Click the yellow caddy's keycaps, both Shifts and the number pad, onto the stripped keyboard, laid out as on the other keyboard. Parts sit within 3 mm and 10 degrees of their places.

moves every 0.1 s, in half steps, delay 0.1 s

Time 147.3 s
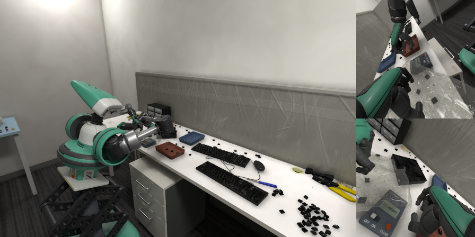C519 R450650584500600500566500575010t517529607i517565608m506543574r490540566l479539559e481589496 L411650620500600500417500555034t515487609i515419610m506457574r490460566l479461559e318618604

B503522497
B502516498
B502511499
hold
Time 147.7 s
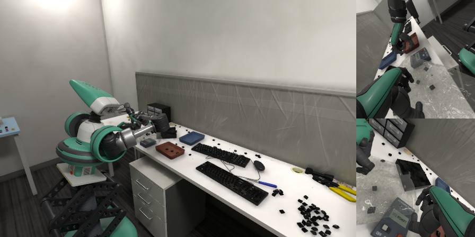C519 R443650592500600500567500574010t517529607i517565608m506543574r490540566l479539559e475589503 L405650628500600500417501556034t515487609i515419610m506457574r490460566l479461559e313618612

B501503500
B501506500
B502513499
B503519498
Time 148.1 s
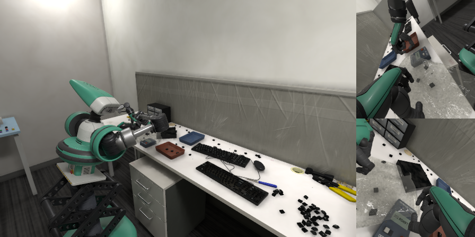C519 R443650594500600500567500574010t517529607i517565608m506543574r490540566l479539559e473589505 L405650630500600500417500556034t515487609i515419610m506457574r490460566l479461559e312618614

B504525497
B505530496
B505535496
B506539496
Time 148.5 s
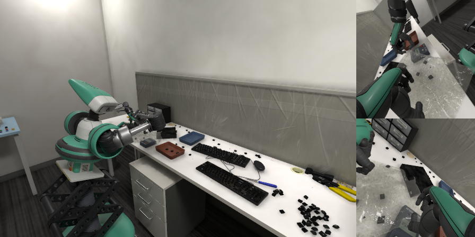C519 R437650601500600500568500574010t517529607i517565608m506543574r490540566l479539559e467589511 L399650638500600500418500557034t515487609i515419610m506457574r490460566l479461559e307618622

B507544495
B508549494
B509554494
B510558494
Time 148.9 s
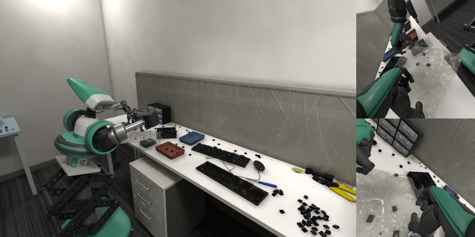C519 R427650615500600500569500573010t517529607i517565608m506543574r490540566l479539559e456589524 L390650651500600500419500558034t515487609i515419610m506457574r490460566l479461559e297618638

B510562493
B510565492
B511567492
B512569492
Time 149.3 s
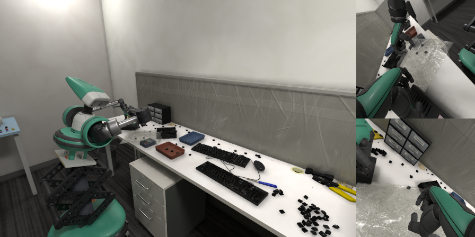C519 R414650634500600500570500571010t517529607i517565608m506543574r490540566l479539559e441589543 L378650672500600500420500560034t515487609i515419610m506457574r490460566l479461559e284618660

B512571492
B512573492
B512575492
B512576492
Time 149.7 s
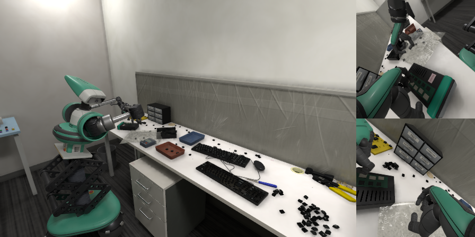C519 R399650657500600500572500569010t517529607i517565608m506543574r490540566l479539559e424589565 L364650695500600500421500562034t515487609i515419610m506457574r490460566l479461559e270618686

B512575492
B513575492
B513574491
B512573491
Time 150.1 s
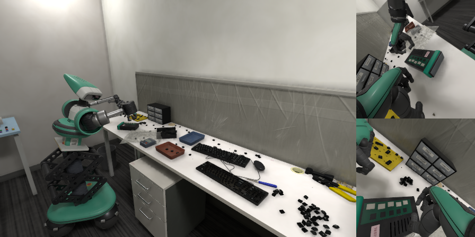C519 R383650682500600500574500568010t517529607i517565608m506543574r490540566l479539559e406589590 L349650721500600500423500563034t515487609i515419610m506457574r490460566l479461559e255618713

B511572492
B511570493
B511567493
B511564493
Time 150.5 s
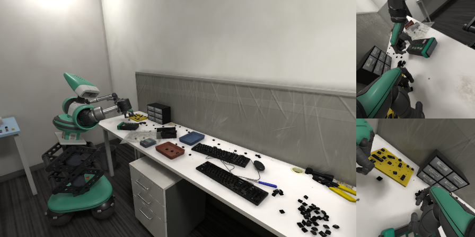C519 R371650703500600500575500566010t517529607i517565608m506543574r490540566l479539559e390589613 L337650743500600500424500565034t515487609i515419610m506457574r490460566l479461559e242618740

B510561493
B509558493
B509554494
B508549494
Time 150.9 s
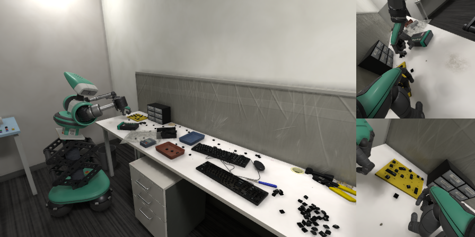C519 R359650724500600500576500565010t517529607i517565608m506543574r490540566l479539559e377589633 L326650765500600500425500567034t515487609i515419610m506457574r490460566l479461559e231618764

B507544495
B506540495
B506535496
B505529497
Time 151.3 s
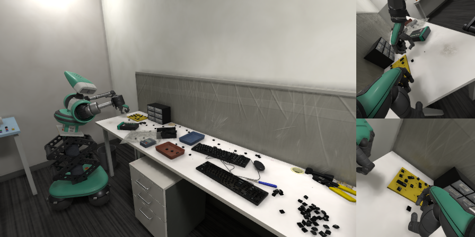C519 R350650742500600500578500563010t517529607i517565608m506543574r490540566l479539559e367589648 L318650783500600500427500568034t515487609i515419610m506457574r490460566l479461559e224618781

B504524498
B503518498
B502513498
B501507499
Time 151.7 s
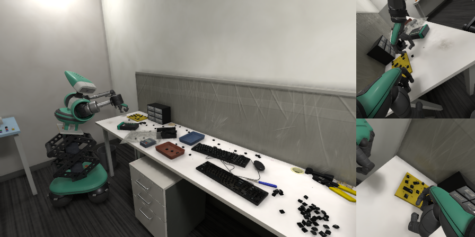C519 R345650751500600500578500562010t517529607i517565608m506543574r490540566l479539559e362589657 L313650792500600499427501569034t515487609i515419610m506457574r490460566l479461559e220618791

hold
hold
hold
hold
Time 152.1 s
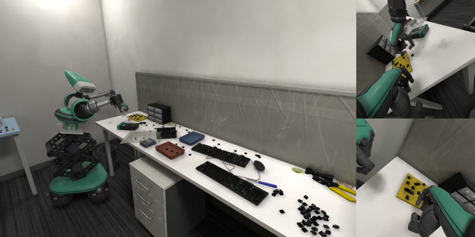C519 R344650752500600500578500562010t517529607i517565608m506543574r490540566l479539559e361589658 L313650793500600500427500569034t515487609i515419610m506457574r490460566l479461559e219618792

hold
R509502504
R525504510
R548508520
